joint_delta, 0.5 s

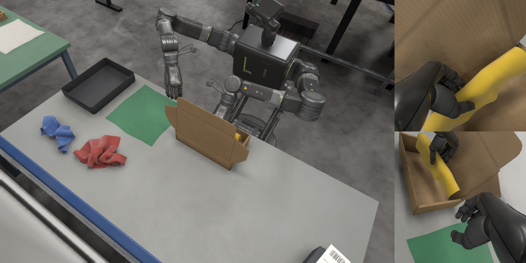R joints -47 118 77 107 109 -64 1, 494 -222 1004, 0 0 -100, 71 70 0, 25, tips 15 27 124, 21 67 125, 4 67 125, -13 67 121, -28 69 109. L joints 119 20 -96 104 64 -87 92, 546 14 951, 12 1 -99, -99 -10 -12, 25, tips 22 -18 126, 24 -59 127, 3 -57 128, -13 -55 121, -28 -49 110. Torso joints 173. Base. Camera 1175 321 1883, -50 -31 -80, -56 83 3

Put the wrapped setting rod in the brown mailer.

R502500501501501499501501t500500500i500500500m500501501r500500500l500501500 L474493468497465524525485t498454484i495525489m502515492r500503498l500500500 B500500500
